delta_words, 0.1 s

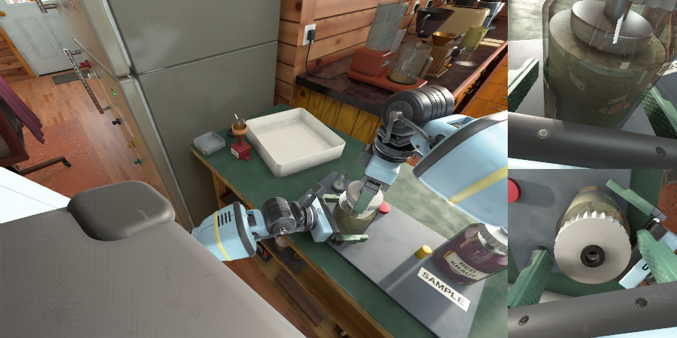R 258 376 304, 0 100 0, -58 0 -81, 92. L 256 483 304, 96 25 15, 16 0 -99, 110. Base. Camera 557, 0 70 71, 100 0 0

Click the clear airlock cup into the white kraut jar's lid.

R up 20 tipaway 1 L left 29 up 5 near 3 tipnear 1 tipleft 1
